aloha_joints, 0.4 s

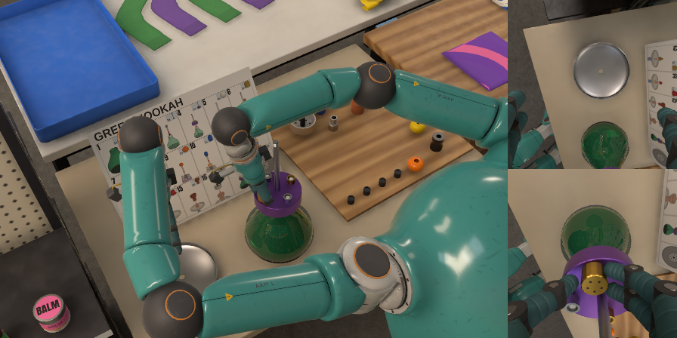R joints 142 1 -79 50 -71 105 -84, 416 186 210, -5 -23 -97, 96 -27 1, 26, tips 0 -23 145, 12 20 147, -12 21 147. L joints 131 103 -81 103 -70 103 10, 453 404 273, 1 0 -100, 93 -36 0, 126, tips 0 75 145, 12 -74 147, -12 -74 147. Torso joints 348. Base. Camera -228 661 1231, 53 -37 -76, -63 -78 -5
[2.292, 1.800, -1.419, 1.800, -1.230, 1.801, 0.170, 1.00, 0.000, 0.075, 0.145, 0.012, -0.074, 0.147, -0.012, -0.074, 0.147, 2.480, 0.018, -1.386, 0.877, -1.238, 1.841, -1.469, 0.20, 0.000, -0.023, 0.145, 0.012, 0.020, 0.147, -0.012, 0.021, 0.147, 0.348, 0.000, 0.000, 0.000]

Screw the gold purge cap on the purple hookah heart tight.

[2.292, 1.799, -1.419, 1.799, -1.230, 1.801, 0.171, 1.00, 0.000, 0.075, 0.145, 0.012, -0.074, 0.147, -0.012, -0.074, 0.147, 2.474, 0.108, -1.350, 1.177, -1.402, 1.760, -2.208, 0.20, 0.000, -0.022, 0.145, 0.012, 0.020, 0.146, -0.012, 0.022, 0.147, 0.348, 0.000, 0.000, 0.000]
